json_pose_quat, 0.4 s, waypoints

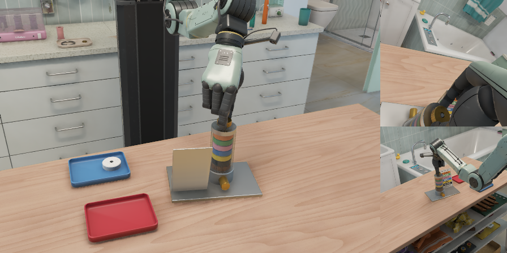R 756 16 1025, 0 -1 -100, 83 -56 0, 13, tips 20 33 148, 21 78 149, 8 54 76, -14 51 67. Camera 1489 -292 1438, -84 26 -48, 28 96 3
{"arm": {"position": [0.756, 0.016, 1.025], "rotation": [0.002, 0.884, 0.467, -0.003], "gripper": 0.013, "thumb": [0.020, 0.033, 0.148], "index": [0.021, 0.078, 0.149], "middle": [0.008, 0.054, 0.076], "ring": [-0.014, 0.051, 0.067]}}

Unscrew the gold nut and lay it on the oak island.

{"arm": {"position": [0.756, 0.017, 1.025], "rotation": [-0.002, 0.716, 0.698, 0.000], "gripper": 0.000, "thumb": [0.021, 0.049, 0.144], "index": [0.022, 0.065, 0.145], "ring": [-0.014, 0.051, 0.068]}}
